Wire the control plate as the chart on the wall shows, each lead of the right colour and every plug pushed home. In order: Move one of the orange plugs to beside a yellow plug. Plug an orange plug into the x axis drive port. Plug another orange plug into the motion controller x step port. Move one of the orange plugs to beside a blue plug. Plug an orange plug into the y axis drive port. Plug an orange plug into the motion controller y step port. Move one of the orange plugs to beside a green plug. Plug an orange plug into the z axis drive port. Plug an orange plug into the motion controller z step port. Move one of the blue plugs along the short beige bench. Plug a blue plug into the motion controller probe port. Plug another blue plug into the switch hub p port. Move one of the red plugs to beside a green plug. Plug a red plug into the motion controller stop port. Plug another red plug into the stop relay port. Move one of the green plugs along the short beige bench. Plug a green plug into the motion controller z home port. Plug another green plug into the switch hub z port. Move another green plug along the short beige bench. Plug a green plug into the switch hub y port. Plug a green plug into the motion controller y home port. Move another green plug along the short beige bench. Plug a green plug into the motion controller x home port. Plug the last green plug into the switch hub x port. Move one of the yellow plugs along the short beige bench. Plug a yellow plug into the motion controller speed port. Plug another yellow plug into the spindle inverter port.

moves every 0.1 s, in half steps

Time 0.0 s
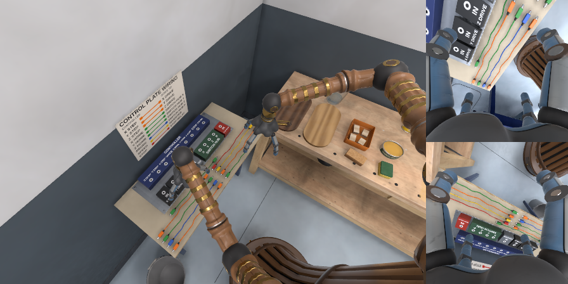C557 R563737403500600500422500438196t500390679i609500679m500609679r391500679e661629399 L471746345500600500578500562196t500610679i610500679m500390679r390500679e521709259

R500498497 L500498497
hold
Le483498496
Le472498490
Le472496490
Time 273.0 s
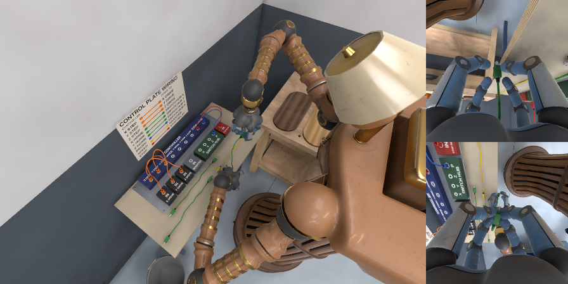C557 R539711395500600500516500401013t500485675i514509675m501517675r487492674e586640488 L529798375527585545414542472036t500524675i531499679m500469679r469500679e488739242

Rt506528478 Li499501500
Rt506528478 Lt500503504i494501500m500505500r504500500
Rt506528478 Lt500502503
Rt506528478 Lt500501503i494500500m500505500r504500500
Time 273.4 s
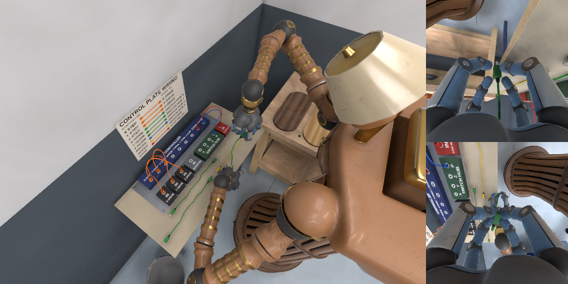C557 R538711395500600500516500401013t500485675i514509675m501517675r487492674e586640488 L529798375527585545414542472030t500522676i527500679m500473679r472500679e488739242

Rt506528478 Lt500500503i494500500m500505500r505500501
Rt506528478 Li494500500m500505500r504500500
Rt506528478 Lt500500503i494500500m500506500r505500500
Rt506528478 Lt500499502i494500499m500506499r506500499
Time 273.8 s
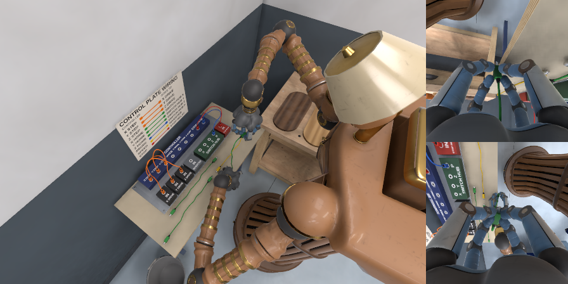C557 R538711395500600500516499401013t500485675i514509675m501517675r487492674e586640488 L529798376527585545414542472020t500518677i520500680m500478679r477500679e488739242

Rt506528478i465472470 Lt500499502i494500500m500506500
Rt506528478 Lt500498502i494500500m500506500r505500500
Rt506528478 Lt500502501i494500500m500501500r505500500
Rt506528478 Lt500501500i497500498m500503498r501500499
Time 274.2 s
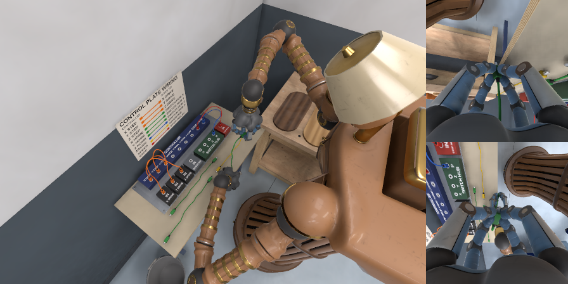C557 R538711395500600500516500401013t500485675i514509675m501517675r487492674e586640488 L529799376527585545414542472015t500515678i516500681m500481680r481499680e488739242

Rt506528478 Lt500489493i479500486m500521487r519501488
Rt506528478 Lt500478486i464500473m500536475r534500476
Rt506528478 Lt500471479i456499463m500543466r542500467
Rt506528478m484463468 Li457499464m499541467r539500468
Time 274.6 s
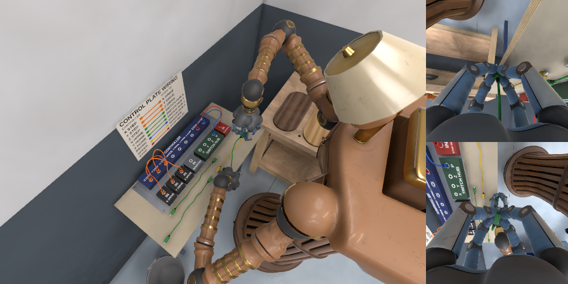C557 R538711395500600500516500401013t500485675i514509675m501517675r487492674e586640488 L529799376527585545414543472009t500513677i514501678m502485677r484499677e488739242

Rt506528478 Lr538501470
Rt506528478
R504510504499500501500t506528478 L499490499m497541468
R505526512494500505500t506528478 L497478497
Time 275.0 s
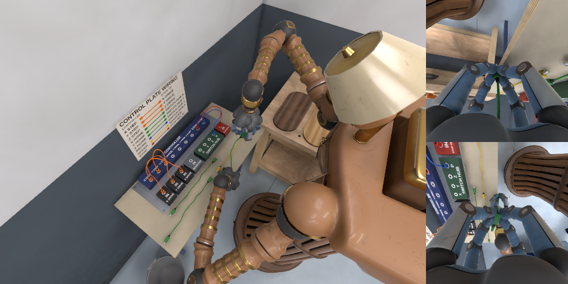C557 R538713396500600499516499401013t500485675i514509675m501517675r487492674e586640489 L529797375527585545414543472009t500513677i514501678m502485677r484499677e488739242

R506552522490500509500t506528478 L493458495
R507578534484500512500t506528478e571588548 L490438495500502500500
R508594539481500515500t506528478r530528476e594606552 L486424499501506501500
R505600538479500516500t506528478e601618543 L478416506500508503500i458498464r537502471
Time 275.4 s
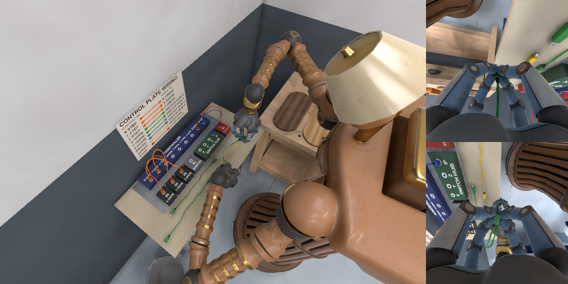C557 R539731403491599486517488402013t500485675i514509675m501517675r487492674e600658498 L525783375527585545413542474009t500513677i514501678m502485677r484499677e484733242

R503602536479500516500t506528478e603624530 L474414513500510503500
R500602533481500515500t506528478e607620519 L477414519500510503500
R497604527484502515500t506528478r530528475e597612506 L481414523500510503500
R493604525484502515500t506528478e592606494 L485414528501510504500t501472479m496541467r537503471
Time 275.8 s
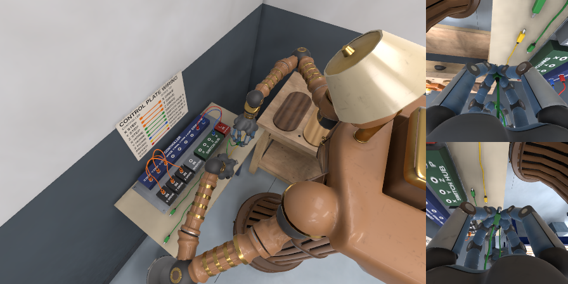C557 R538751409482595473518477404013t500485675i514509675m501517675r487492674e623684502 L520766379528586543411540479009t500513677i514501678m502485677r484499677e474722249

R489604521485500514500t506528478 L489414532503510503500
R485604516487500512500t506528478 L494414535501508501500
R481604512488500511500t506528478i466471471 L496416537501508501500
R478602506490502509500t506528478 L497416538501508501500
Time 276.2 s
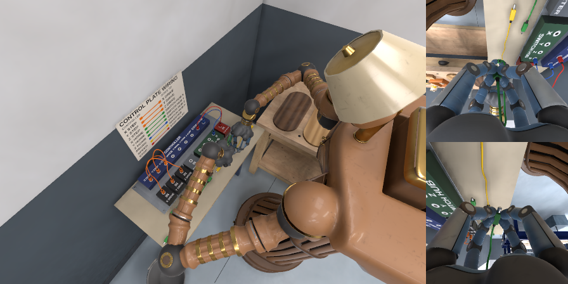C557 R533777412473588461521466408013t500485675i514509675m501517675r487492674e637705498 L518745387529586542408537486009t500513677i514501678m502485677r484499677e465710261

R480594499493502507500t506528478 L500420538501508501500e469444561
R485580495t506528478 L500424538503508503500t501472479i458497465m496540468r536503472e473444557
R492558494t506528478 L503438530
R497534494501500501500t506528478 L503458519501502501500
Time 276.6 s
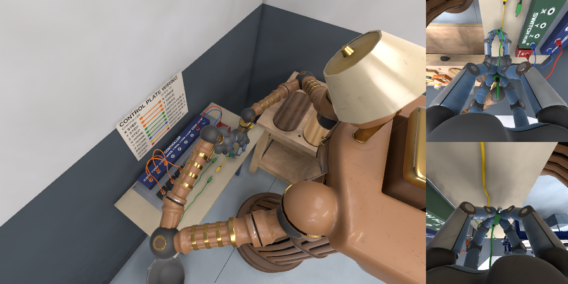C557 R530793411471587459522464409013t500485675i514509675m501517675r487492674e639717494 L518731395529587541407536491009t500513677i514501678m501485677r484499677e459699273

R500516494t506528478 L502478509500502500500
Rt506528478 L501492501501502499500
Rt506528478 Lt501472478m495541467r536504472
Rt506528478 Lt501472478
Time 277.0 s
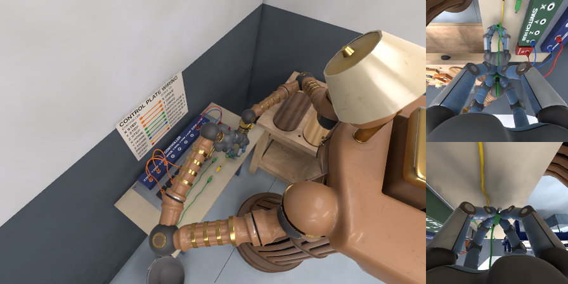C557 R530794411471587459522465409013t500485675i514509675m501517675r487492674e639719493 L518729396530586541407536492009t500513677i514501678m501485677r484499677e459697275

R500500500t506528478 Lt501472478
Rt506528478 Lt501472478
Rt503521486i472480480m493469477r524519483 Lt501472479
Rt501506496i492496496m496491495r507504496 Lt501472479r536504473
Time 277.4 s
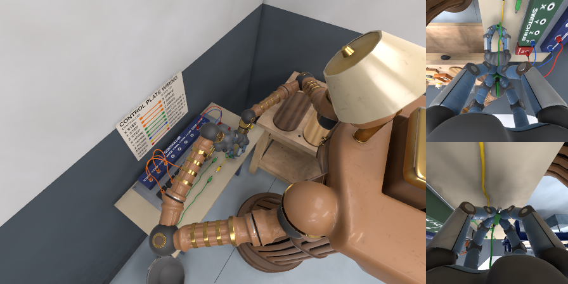C557 R530794411471587459522465409013t500484676i515509675m501517675r487492674e639719493 L518729396530586541407536492009t500513676i514501678m501485677r484500677e459697275

Rt500499500i501500500m499500500r499500500 Lt501471479
Rt500499500m499501500 Lt501471479
Rt500499499i501499499m499502500r498501500 Lt501471478
Rt500499499i502499499m499502499r498501500 Lt501471478
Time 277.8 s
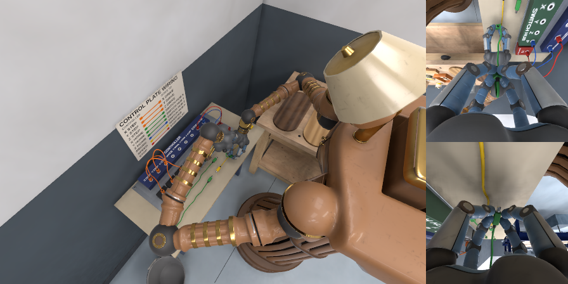C557 R530794411471587459522465409019t500481677i517510676m501519676r485491674e639719493 L518729396530586541407536492009t500513677i514501678m501485677r484500677e459697275

Rt500494500i509497500m499507500r491503501 Lt501471478
Rt500489501i514495502m499512502r485505503 Lt501471478
Rt500490502i512493503m499513503r485508503 Lt501471478
Rt500494502i507494503m500507503r491506503 Lt501471478
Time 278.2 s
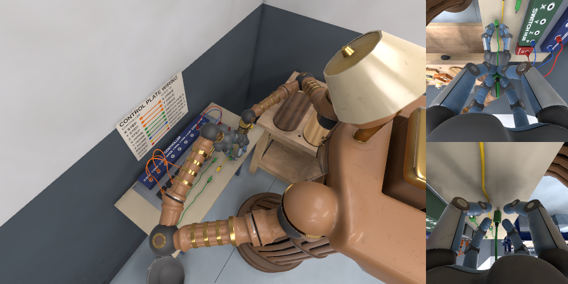C557 R530794411471587459522465409041t500471677i529503677m500531677r471497677e639719493 L518729396530586541407536492009t500513677i514501678m501485677r484500677e459697275

Rm500501502 Lt501471478
Rt500499501i501498501 Lt502471477
Lt502471477
Lt502471477
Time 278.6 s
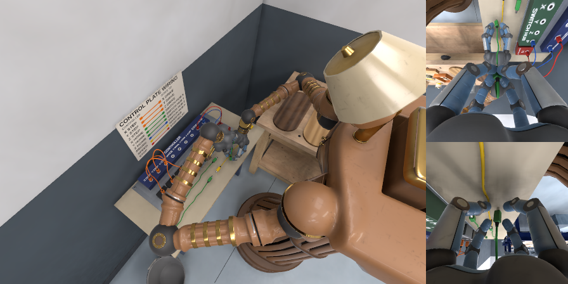C557 R530794411471587459522465409043t500469679i531501679m500531679r469499678e639719493 L518729396530586541407536492009t500513676i514501678m501485677r484500677e459697275

Lt502471478i459498466
Lt502471478
Lt502471478
R502498496 Lt502471478r536505474
R500498494 Lt502471478
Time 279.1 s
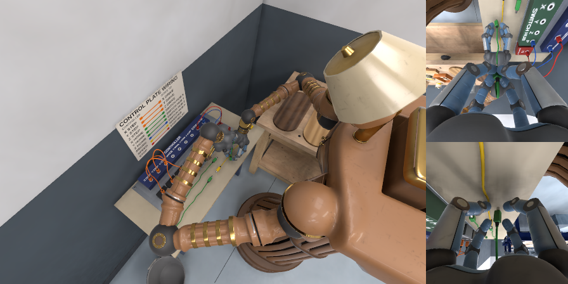C557 R530794411471587459522465409042t500469679i531501679m500531679r469499678e639719493 L518729396530586541407536492009t500513676i514501678m501485677r484500677e459697275

Lt502471478
Lt502471477m495541467
Lt502471477
Lt502471477
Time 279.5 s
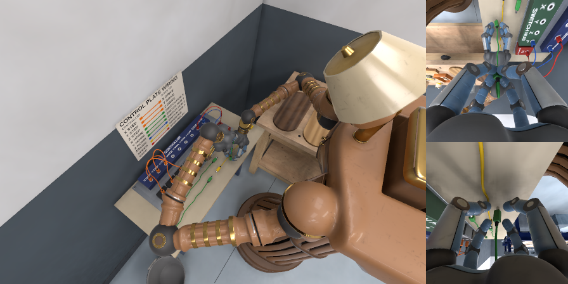C557 R530794411471587459522465409042t500469679i531501679m500531679r469499678e638719493 L518729396530586541407536492009t500513676i513500678m500485677r484500677e459697275

R500498497500506500500 Lt502471477r536504473
R499498493497516500500 Lt502471477
R499500490496524498500 Lt502471477
R498500489494530500500 Lt502471477
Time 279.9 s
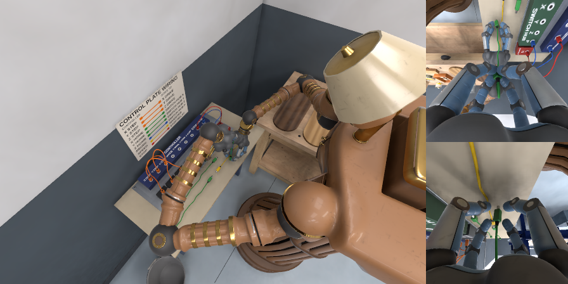C557 R529794410467586461512463408042t500469679i531501679m500531679r469500678e641723491 L518729396530586541407536492009t500513676i513500678m500485677r484500677e459697275

R498500489494532500500 Lt502471477
R499500487494532500500 Lt502471477
R499500487494526500500 Lt502471477
R498498491497518500500 Lt502470477
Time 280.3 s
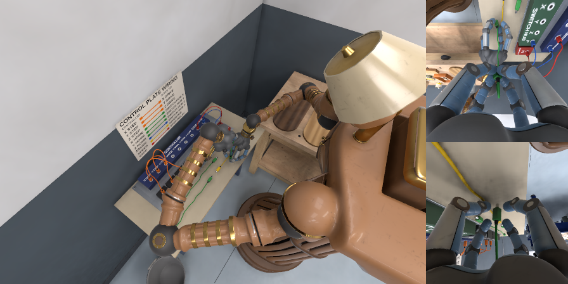C557 R528795408460585465492459409042t500469679i531501679m500531679r469500678e647732485 L518729396530586541407536492009t500513676i513500678m500485677r484500677e459697275

R499498496500512500500 Lt502470477i460499467
Lt502470477
Lt502470477
Lt502470477
Rr499500500 Lt502470477r536503473
Rt500505500i495499500m500495500r504500500 Lt502470477
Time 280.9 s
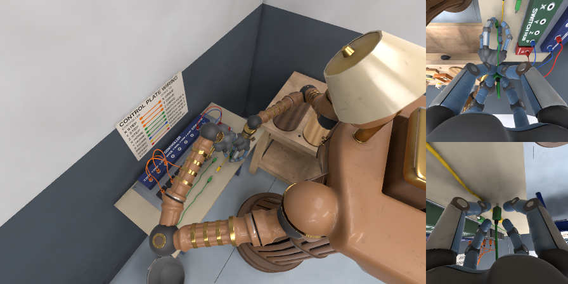C557 R528794408457584468486458410042t500469679i531501679m500531679r469500678e648734483 L518729396530586541407536492009t500513676i513500678m500485677r484500677e459697275

Lt502470477
Rt500505500m500495500 Lt502470477
Rt500505500i495500500m500495500r504500500 Lt502470477i460500467
Rt500505500i495500500m500495500r504500500 Lt502470476m497541467
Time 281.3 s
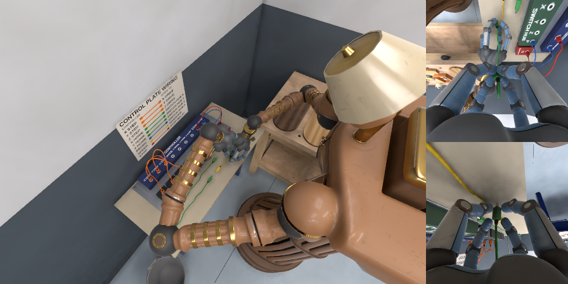C557 R528794408457584468486458410032t500474679i526500679m500526679r472500678e648734483 L518729396530586541407536492009t500513676i513500678m500485677r484500677e459697275

Rt500505500i495500500m500495500r504500500 Lt502470476
Rt500505500i495500500m500494500r504500500 Lt502470476
Rt500505500i495500500m500494500r504500500 Lt502470476
Rt500505500i495500500m500494500r504500500 Lt502470476
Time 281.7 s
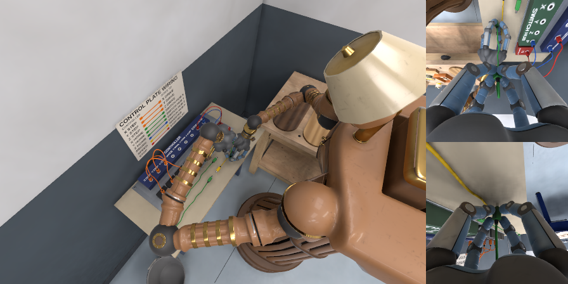C557 R528794408457584468486458410018t500482679i520500679m500519679r477500679e648734484 L518729396530586541407536492009t500513676i513500678m500485677r484500677e459697275

Rt500505500i494500499m500494499r504500500 Lt502470476
Rt500500499i494500500m500499499r505500500 Lt502470476
Rt500499499i499500499 Lt502470476
Ri500500499r505501500 Lt502470476r536503474
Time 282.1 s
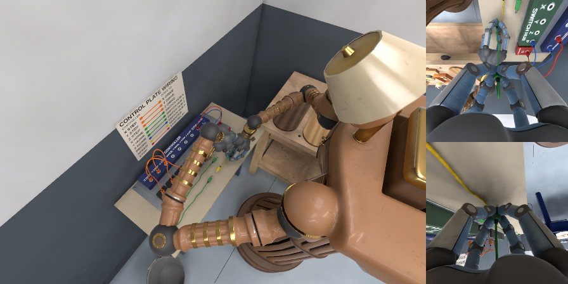C557 R528794408457584468486458410015t500483679i516500680m500517679r481499679e648734484 L518729396530586541407536492009t500513676i513500678m500485677r484500677e459697275

Rt500509496i488500493m500487494r510501494 Lt502470476
Rt500521489i471500482m500471482r526500482 Lt502470476
Rt500524486i466500476m500466477r531500477 Lt502470476
Ri467500477r529500479 Lt502470476
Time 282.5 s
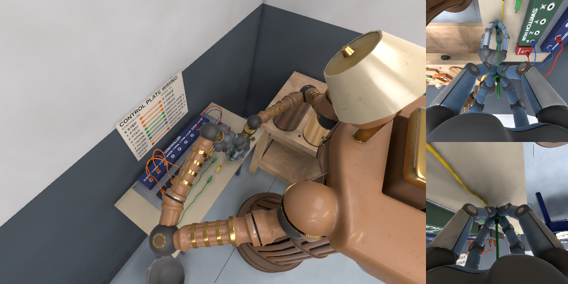C557 R528794408457584468486458410010t500485678i515500678m500515678r484500677e648734484 L518729396530586541407536492009t500513676i513500678m500485677r484500677e459697275

Rr528500480 Lt502470476
R501494499 L494502505499500501500t502470476
R503484500 L484510515497502503500t502470476
R503468503 L468520530496506504500t502470476i460500468
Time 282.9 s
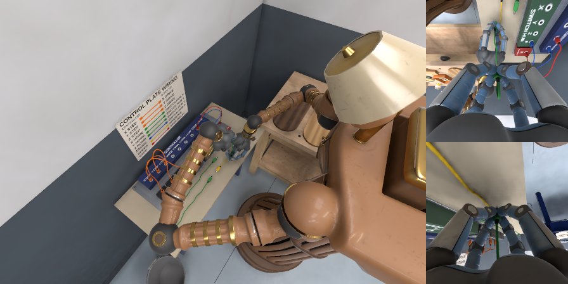C557 R528793408457584468486458410010t500486678i514500678m500515678r485500677e648734484 L517730398529587540407535492009t500513676i513500678m500485677r484500677e459697277

R505450506 L451530547495508507500t502470476e497494544
R505442509 L441536560494508508500t502470476r535503474e495490551
R505440512501502499500 L436538561493508510500t502470476e496488558
R504440516501504499500t500525483i464500473m500464473r531500477 L436540561494508511500t502470476e500492565
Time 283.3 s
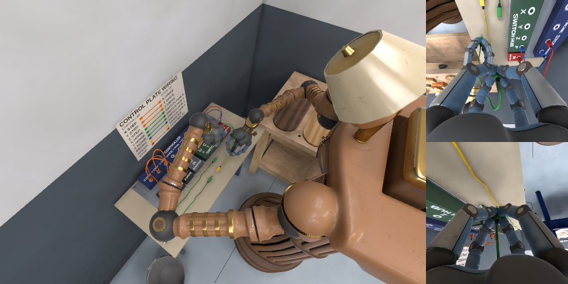C557 R529781410457585468485459410010t500486678i514500678m500515678r485500677e647728487 L504738410528590533405530497009t500513676i513500678m500485677r484500677e458695288

R502442523502506496500t500523484i466500475m500466475r529500479 L436538561494510511500t502469476e501494564
R499454534505508493500t500526482i463500471m500462471r533500475 L438538560494510511500t502469476e504492570
R495466542506512492500t500529479i459499467m500459467r537500471 L436538561495508513500t502469476i461501468e506490568
R492480548507516490500t500530478i458499464m500457464r538500469 L436538561495508513500t502469476e508490568
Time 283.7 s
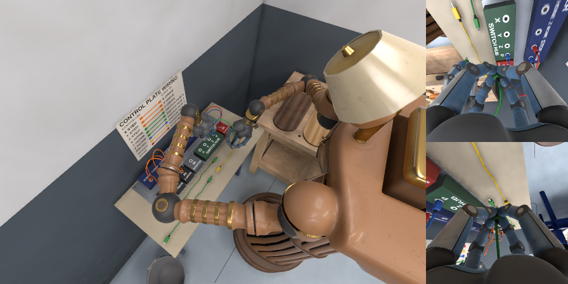C557 R529771418459587474477462410009t500486678i514500678m500515678r485500677e645720492 L489747424523594526403523503009t500513676i513500678m500485677r484500677e459694303

R491494552509516489500t500525483i464499473m500463473r531500477 L436538561495508513500t502469476r535502474e512494573
R492500553508516488500t500524483m500464473r531500478 L436538561495508513500t502469475e517498574
R492500553508518488500t500522486i468499478m500468478r527501482 L437538558495510513500t502469475e519496574
R492500553508516488500 L440542555498508513500t502469475e521496573
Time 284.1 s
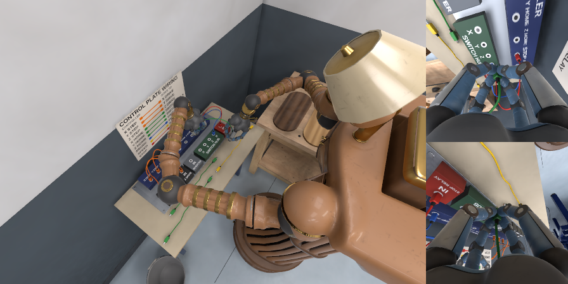C557 R527771429464592482464469412009t500486678i514500678m500515678r485500677e642715494 L477755436519596520402518509009t500513676i513500678m500485677r484500677e462692320

R493502555508516488500i468499477m500468477 L447548551498506513500t502469475
R493502555506518489500t500521486i468500477m500468478r529500480 L457556539498506510500t502469475
R495500556506516489500 L471564527500504508500t502469475
R495500556508516488500 L482564516501502507500t502469475
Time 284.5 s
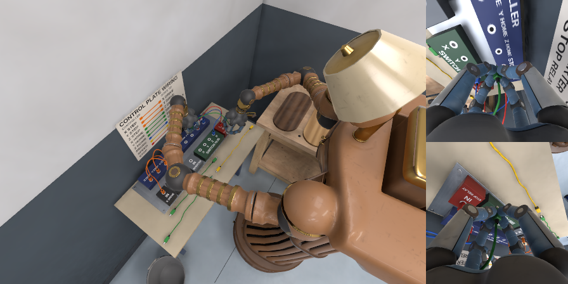C557 R526772445472596491449478417010t500486678i514500678m500515678r485500677e639711496 L465769448514598516402511515009t500513676i513500678m500485677r484500677e467695332

R493500552506516489500 L493560507t502469476e515526522
R497498541505512490500 L496548501t502469476e511520512
R497498527505508493500 L500530497t502469476
R499500514 L502512496501500501500t502469475
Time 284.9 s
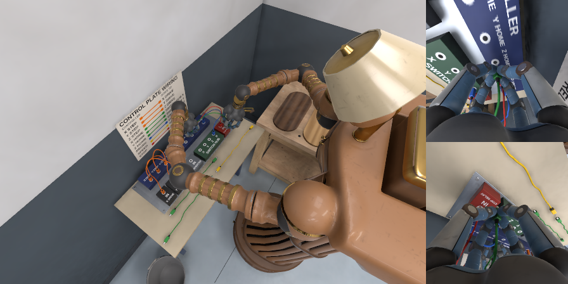C557 R525772455479598497440484422010t500486678i514500678m500515678r485500677e636707498 L464780449512598516402510515009t500513676i513500678m500485677r484500677e469700334

L500502497t502469475i461501469
R501498499500500500500 Lt502469475
Lt502469475
Lt502469475
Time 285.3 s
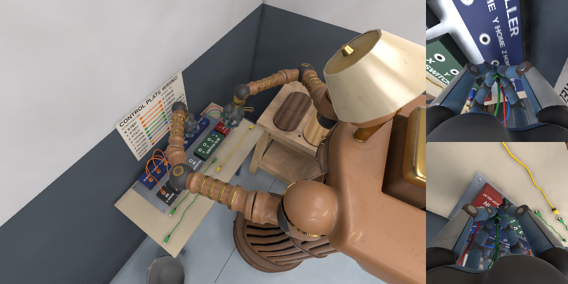C557 R525772455479598497440485422010t500486678i514500678m500515678r485500677e636707498 L464781449512598517402509515009t500513676i513500678m500485677r484500677e470700334

L502502496501500501500t502469475
L502506496503500503500t502469475
L502510496t502469475
L502512496t502469475m498541467
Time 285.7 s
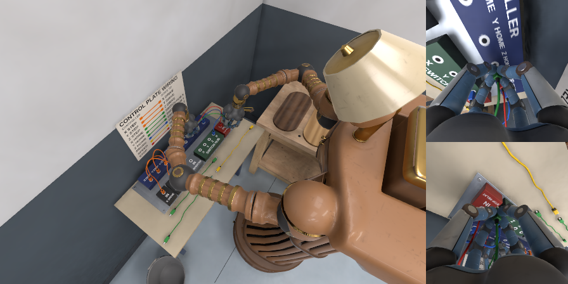C557 R525772455479598497440485422010t500486678i514500678m500515678r485500677e636707498 L463782449511598518401508515009t500513676i513500678m500485677r484500677e469701333

L503518497t502469475r535502475
L503526497t502469475
L503534497t500474481i459500465m500542466r539500468
R499500499 L503544497
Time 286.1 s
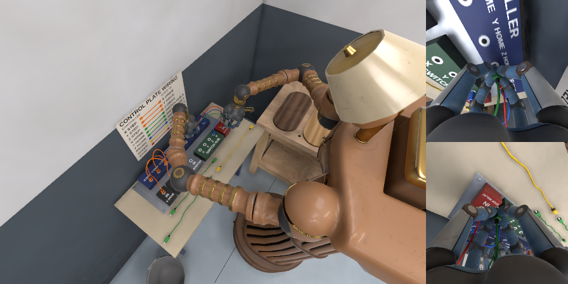C557 R525772455479598497440485422010t500486678i514500678m500515678r485500677e636707498 L463783449511598519401508515009t500512676i513500678m500484677r484499677e470702333

L503548497
L503552497
L504546499
L504534499
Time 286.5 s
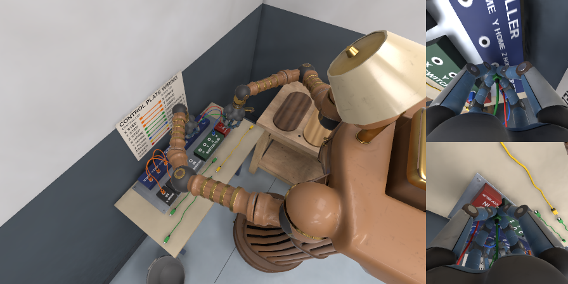C557 R525772455479598497440485422010t500486678i514500678m500515678r485500677e635707498 L463783449511598519401508515009t500512675i513499677m500484677r484499676e470703333

L504530499
hold
hold
L503516497500500500500e503502506
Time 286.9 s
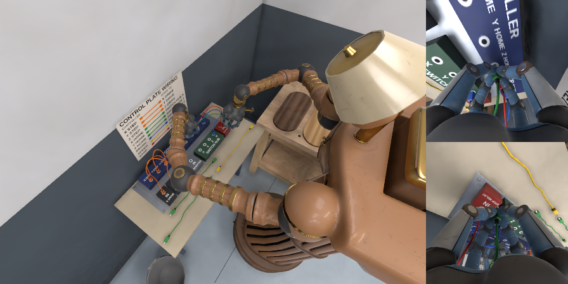C557 R525772455479598497440485422010t500486678i514500678m500515678r485500677e636707498 L463783449511598518401508515009t500512675i513499677m500484677r484499676e470702333

L504504499e501496504
L504496499
L503490497
L504490496
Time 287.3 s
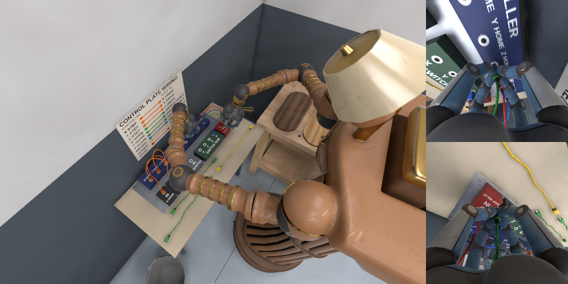C557 R525772456479598497440485422010t500486678i514500678m500515678r485500677e636707498 L463782449511598518401508515009t500512676i513500678m500484677r484499676e469701333

L504492496
hold
hold
hold
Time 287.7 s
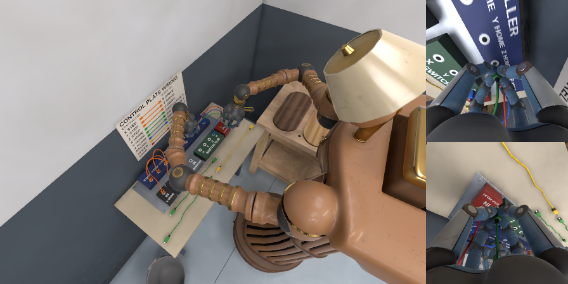C557 R525772455479598497440485422010t500486678i514500678m500515678r485500677e636707498 L464781449511598518401508515009t500512676i513500678m500484677r484499676e469701333

hold
L501504499493500501500
L501510499489502502500
L500512500491502502500
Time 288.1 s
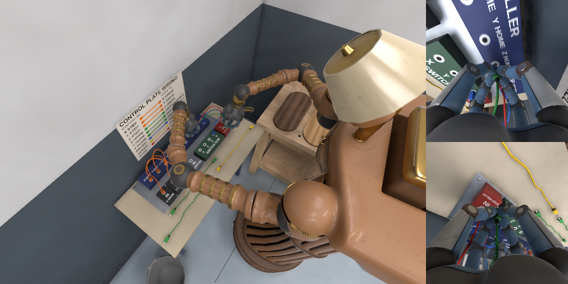C557 R525772455479598497440485422010t500486678i514500678m500515678r485500677e636707498 L464782449510598514402508516009t500512676i513500678m500484677r484499676e471700336

L500512497
L499522496
L499530496
L500540494
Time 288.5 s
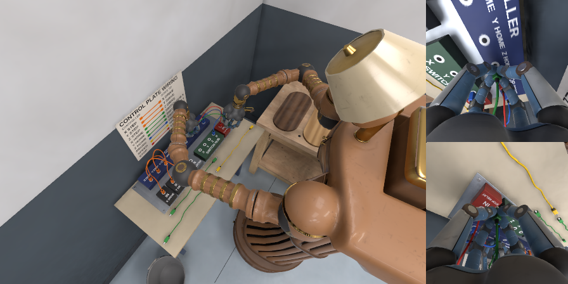C557 R525772455479598497440485422010t500486678i514500678m500515678r485500677e636707498 L464783449510599513402508516009t500512676i513500677m500484677r484499676e472700338

L499548496
L499552496
hold
L502542496
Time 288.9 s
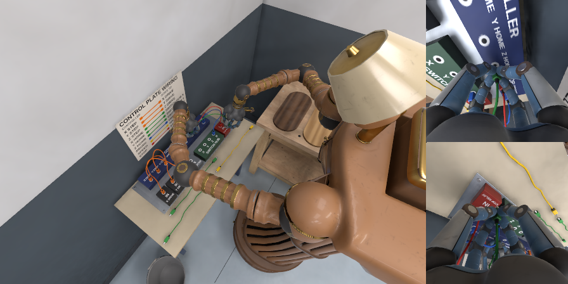C557 R525772455479598497440485422010t500486678i514500678m500515678r485500677e635707498 L463783449510599513402508516009t500512675i513499677m500484677r484498675e472701338

L502534496m500542467r538502471
L502532496
hold
hold
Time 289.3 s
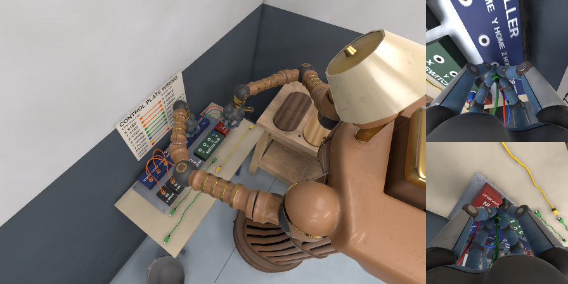C557 R525772455479598497440485422010t500486678i514500678m500515678r485500677e635707498 L463783449510599513402508516009t500512675i513499677m500484677r484498675e472701338

L500518494e503504503
L500506494e500496503
L500498497e501496504
L502492496e501496504
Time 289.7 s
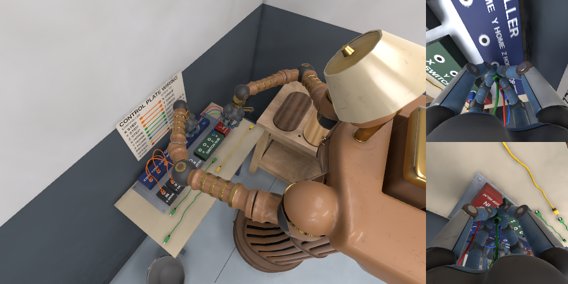C557 R525772456479598497440485422010t500486678i514500678m500515678r485500677e636707498 L463782449510599512402508516009t500512676i513500678m501484678r484499676e471700338

L500490494
hold
L502496496
hold
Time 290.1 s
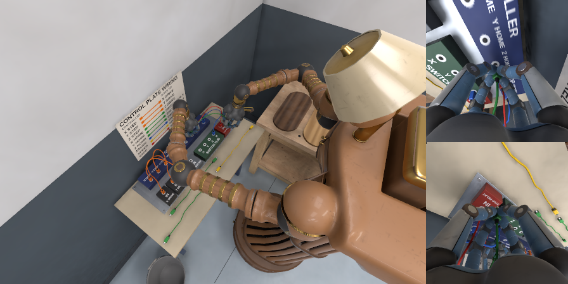C557 R525772455479598497440485422010t500486678i514500678m500515678r485500677e636707498 L463781449510599512402508516009t500512676i513500678m501484678r484499676e471699337

hold
L501504499
L503508497499500501500
L502512496
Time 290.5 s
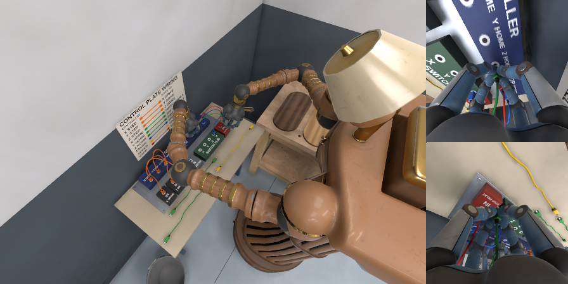C557 R525772455479598497440485422010t500486678i514500678m500515678r485500677e636707498 L464782449510599512402508516009t500512676i513500678m501484678r484499676e471699338

L500512497
L502520496
L502530496
L500538497
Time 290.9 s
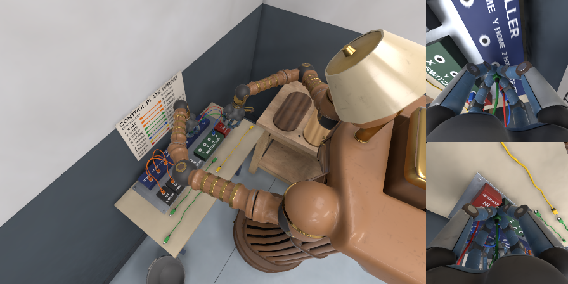C557 R525772455479598497440485422010t500486678i514500678m500515678r485500677e636707498 L464783449509599512401507516009t500512676i513500677m501484677r484499676e472700338

L502546496
L502550496
L503552497
L503542497
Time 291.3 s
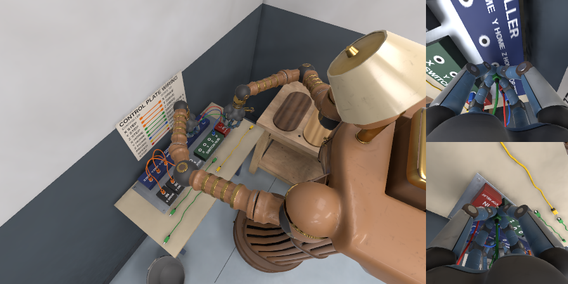C557 R525772455479598497440485422010t500486678i514500678m500515678r485500677e635707498 L463783449509599513401507516009t500512675i513499677m501484677r484498675e472700338

L502534496
L503532497
hold
hold
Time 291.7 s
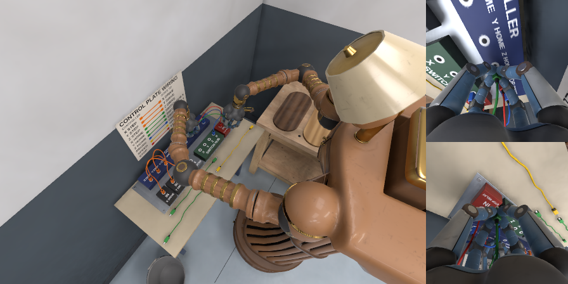C557 R525772455479598497440485422010t500486678i514500678m500515678r485500677e635707498 L463783449509599512402508516009t500512675i513500677m501484677r484498675e472700339

L502518496e504502507
L502506496e501496507
L503498497
L503492497
